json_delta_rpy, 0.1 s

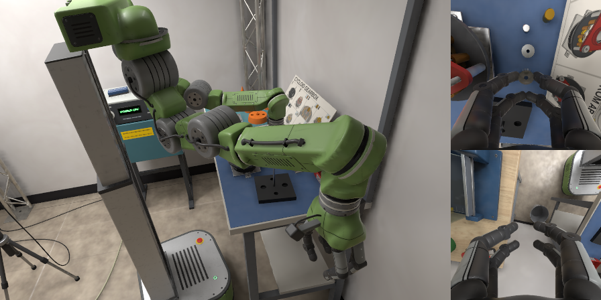R 262 -717 279, 0 0 -100, 0 100 0, 25, tips 18 -20 146, 18 21 146, -18 21 146, -18 -20 147. L 518 -110 59, 0 0 -100, 98 -19 -1, 20, tips 19 18 147, 18 -18 147, -18 -6 142, -18 6 142. Base. Camera 9 -951 759, 27 79 -56, 92 -38 -11

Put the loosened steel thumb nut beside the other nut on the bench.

{"left": {"position": {"x": -0.1, "y": 0.2, "z": -9.2}, "rotation": {"roll": 0.0, "pitch": 0.0, "yaw": -0.4}, "grip": 0.04}}
